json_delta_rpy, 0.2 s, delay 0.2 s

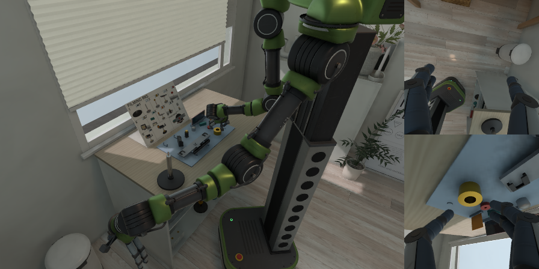R 237 -439 877, 5 -53 -85, 100 10 0, 65, tips 0 -42 145, 12 41 146, -12 40 147. L 671 437 1020, 9 3 -100, 79 -61 6, 126, tips 0 75 145, 12 -74 147, -12 -74 147. Base. Camera 465 862 1803, -7 -79 -60, -100 9 1

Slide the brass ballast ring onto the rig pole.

{}
